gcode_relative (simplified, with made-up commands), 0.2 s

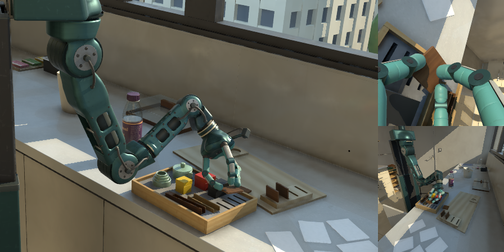R 499 -45 971, 8 -79 -60, -84 -38 39, 26, tips 0 -31 152, 2 1 149, -27 16 153. Base. Camera -145 -1353 1663, 34 87 -35, 94 -34 7

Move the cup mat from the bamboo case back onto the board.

G91 G1 X2.2 Y3.1 Z3.8 A1.7 B0.1 C0.0 S11.2
